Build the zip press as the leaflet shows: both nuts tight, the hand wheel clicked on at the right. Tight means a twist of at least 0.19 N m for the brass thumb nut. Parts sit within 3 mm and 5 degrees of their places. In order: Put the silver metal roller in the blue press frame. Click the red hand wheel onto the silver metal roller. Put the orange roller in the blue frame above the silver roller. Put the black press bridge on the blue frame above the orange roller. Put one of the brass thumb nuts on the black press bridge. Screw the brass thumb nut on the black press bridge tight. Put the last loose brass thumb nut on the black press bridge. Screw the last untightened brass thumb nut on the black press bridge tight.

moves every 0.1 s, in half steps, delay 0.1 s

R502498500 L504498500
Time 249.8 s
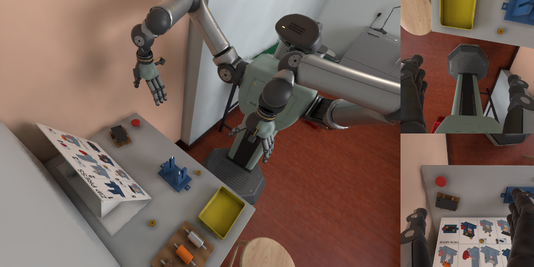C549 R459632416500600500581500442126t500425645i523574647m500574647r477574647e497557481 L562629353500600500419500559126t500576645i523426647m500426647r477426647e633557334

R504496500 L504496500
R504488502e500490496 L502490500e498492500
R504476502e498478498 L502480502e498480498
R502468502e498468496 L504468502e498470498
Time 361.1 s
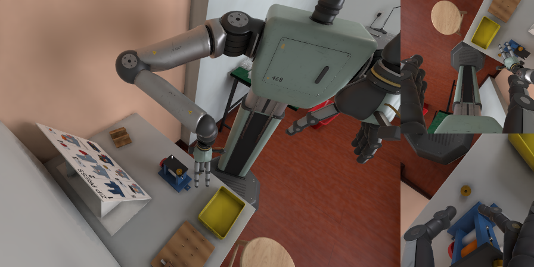C549 R522684359499600500512500401033t500474645i523601631m500525647r477602630e458583382 L579571315501600500404501528126t500576645i523426647m500426647r477426647e653500320

hold
R502500502i500504496
Ri500504496
R502502500
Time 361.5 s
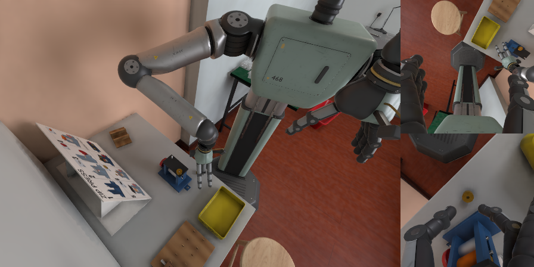C549 R523689361499600500522500402033t500474645i523600632m500525647r477602629e460586382 L579571315501600500404501529126t500576645i523426647m500426647r477426647e653500321

R502516498498500498500e500502502
R502534498498502498500
R502542500
R502542502
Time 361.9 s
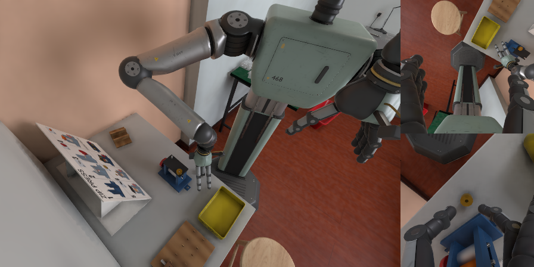C549 R523694360500600499521500402033t500474645i523599632m500525647r477602629e460587382 L579571315501600500404501529126t500576645i523426647m500426647r477426647e653500320

R502534500
R502524500
R502512502
hold
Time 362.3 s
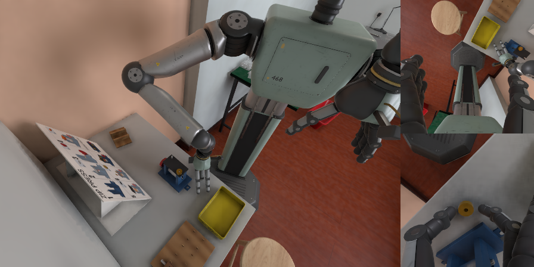C549 R523701360500600499521500402033t500474645i523599632m500525647r477602629e461591382 L579571315501600500404501529126t500576645i523426647m500426647r477426647e653500320

hold
hold
R502498502500502500500t500503500i500503497m500497500
Rt500506500m500495500
Rt500504500m500495500
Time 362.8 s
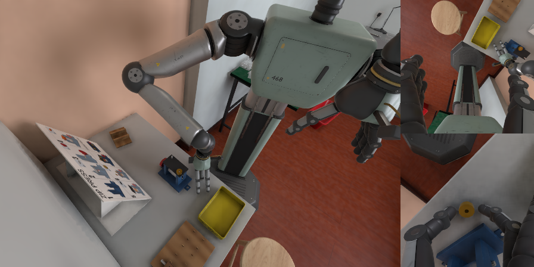C549 R523701360500600499520499402033t500474645i523599632m500524647r477602629e461592382 L579571315501600500404501529126t500576645i523426647m500426647r477426647e653500320

R502496502t500504500m500495500
Rt500504500m500495500
R502496500502500500500t500504500m500496500
R502492500t500502501m500499500
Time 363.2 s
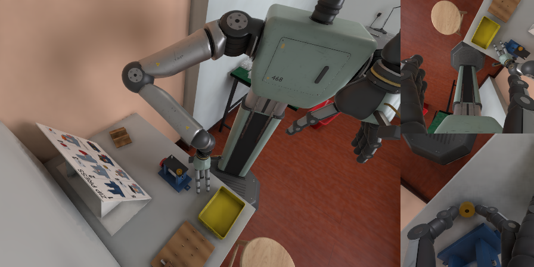C549 R523701360500600499520499402022t500479645i523599633m500519647r477602629e461591383 L579571315501600500404501529126t500576645i523426647m500426647r477426647e653500320

R502486502t500502499i500503497m500494498r500499501
R502474504498494500500t500505498i500499500m500489496r500494505
R498462506498484500500i500496503
R497462510500468500500t500507498i500495504m500490497r500494505e490472501
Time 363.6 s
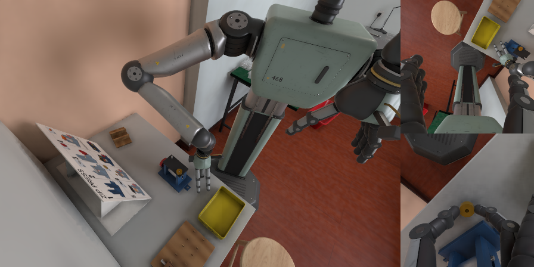C549 R523698360500600500522500402020t500480645i523597634m500517647r477601631e461590383 L579571315501600500404501529126t500576645i523426647m500426647r477426647e653500320

R493468516500452500500i500496503r500494505e490472503
R489474519500438500500i500498502r500493505
R487478521500428500500i500498501r500493505
R487480521500426500500
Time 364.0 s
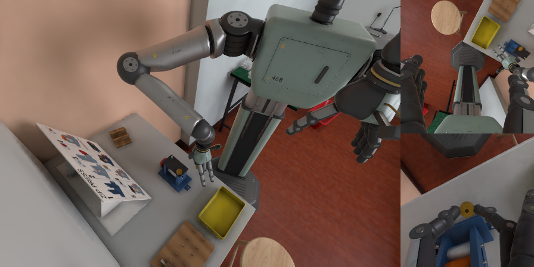C549 R521691363501600500554500416019t500480645i523590639m500517647r477594637e458584385 L579571315501600500404500529126t500576645i523426647m500426647r477426647e653500321

R487480521500426500500i500498501r500494503
R485480521500426500500i500496502
R485478521500426500500i500495503r500496503e489476521
R483478519500424500500i500495503r500494503e489474521
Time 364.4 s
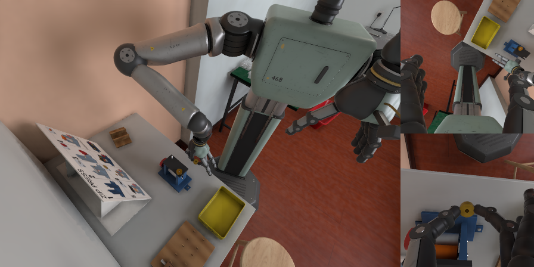C549 R518687368501600500590500457019t500481645i523588640m500517647r477586641e455581390 L579571315501600500404501529126t500576645i523426647m500426647r477426647e653500321

R483480517500424500500i500496502r500496502
R483480515498426500500r500500499
R483478515498426500500r500499500
R483478515500426502500i500498501r500497501
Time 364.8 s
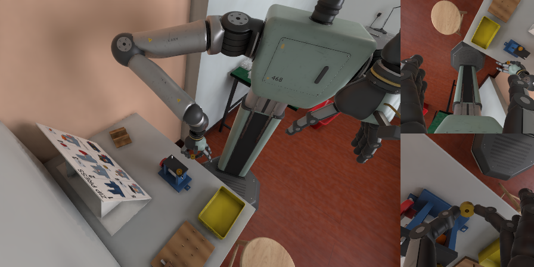C549 R514683371501600500599499513019t500481645i523582643m500517647r477581644e452576397 L579571315501600500404501529126t500576645i523426647m500426647r477426647e653500321

R483478515500424502500
R481478513500426500500e492480535
R481478511500426500500e492480535
R481478511498424500500e494480538
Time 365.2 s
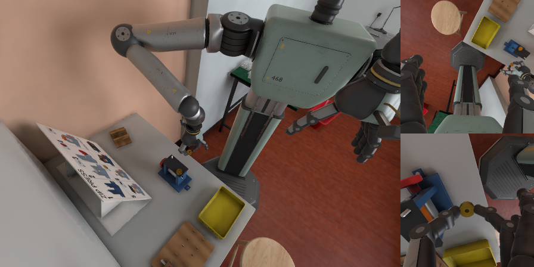C549 R510679374500600501581500558019t500481645i523581644m500517647r477579644e451572404 L579571315501600500404501529126t500576645i523426647m500426647r477426647e653500320

R481478511498426500500
R481478509500426500500
R480478507500426500500
R478478505498426500500
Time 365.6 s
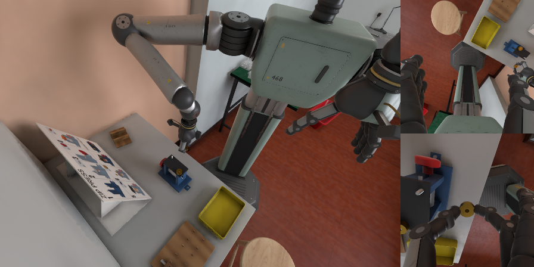C549 R505674376500600500537500593019t500481645i523580644m500517647r477579645e450569413 L579571315501600500404501529126t500576645i523426647m500426647r477426647e653499320

R478480505498426500500
R478480503500426500500
R478478501500426502500
R478478497498424500500
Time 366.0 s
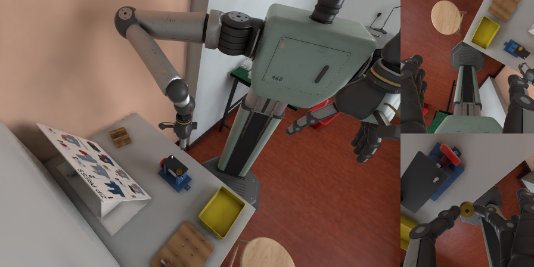C549 R499669377500600500475500597019t500481645i523580644m500517647r477579645e450566422 L579571315501600500404501529126t500576645i523426647m500426647r477426647e653499320

R478480495498424500500
R477482491498426500500
R479482489500424502500
R481484483500424502500
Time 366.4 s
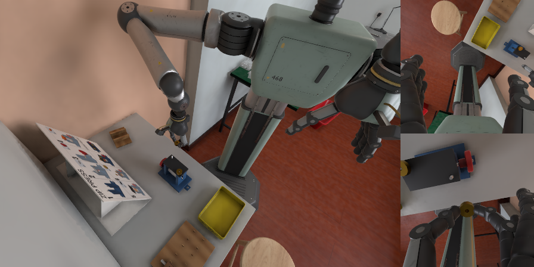C549 R494665376500600499427500568019t500481645i523580644m500517647r477579645e451565428 L579571315501600500404501529126t500576645i523426647m500426647r477426647e653499320

R487488479500426500500
R491492477500426500500
R494496474498426500500
R496502474498430500500
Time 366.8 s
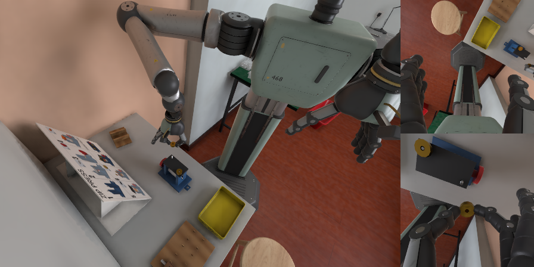C549 R490663371500600500402500518019t500481645i523580644m500517647r477579645e450565427 L579571315501600500404501529126t500576645i523426647m500426647r477426647e653499320

R501510476500440500500e496496466 Le498500502
R503516482500458500500
R501518490498474500500
R502514498500488500500
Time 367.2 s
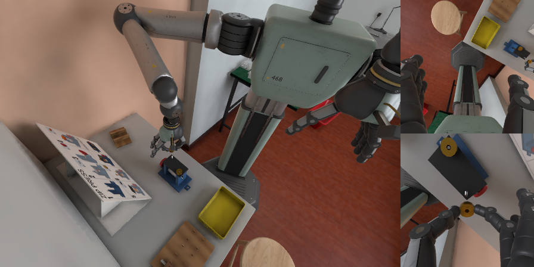C549 R489665366500600500403500474019t500481645i523580644m500517647r477579645e450564421 L579571315501600500404501529126t500576645i523426647m500426647r477426647e653499321

hold
hold
R502496502498500500500
hold
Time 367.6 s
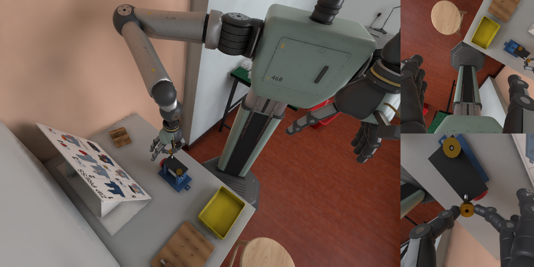C549 R489667365500600500405500469019t500481645i523580644m500517647r477579645e450565419 L579571315501600500404501529126t500576645i523426647m500426647r477426647e653499321

R502498502
hold
R504502500
R506506498
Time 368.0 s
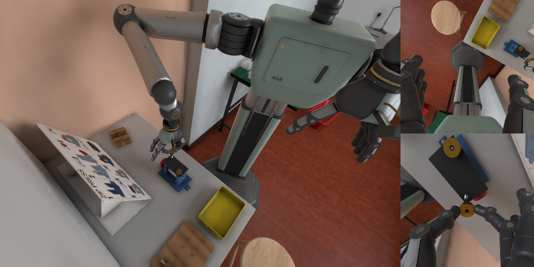C549 R489667365500600499405500469019t500481645i523580644m500517647r477579645e450565420 L579571315501600500404501529126t500576645i523426647m500426647r477426647e653499321

R506508496502500502500
R506510496
R504512496
R502512498
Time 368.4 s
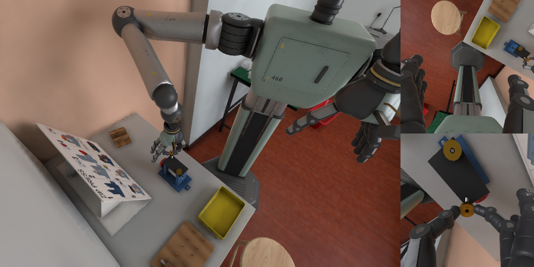C549 R490669364500600500405500469019t500481645i523580644m500517647r477579645e449565417 L579571315501600500404501529126t500576645i523426647m500426647r477426647e653499321

R504512500
R504512502
R502510502
R502506502
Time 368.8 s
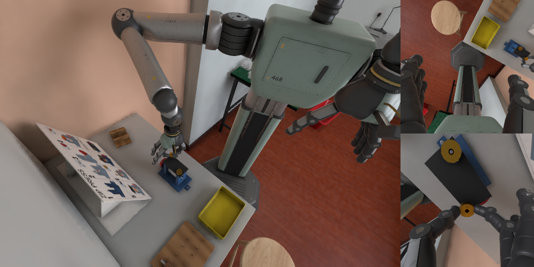C549 R490672364500600500405500469019t500481645i523580644m500517647r477579645e449566415 L579571315501600500404501529126t500576645i523426647m500426647r477426647e653499321

R502502502
hold
hold
R502500502500548500500
R502500504500598500500
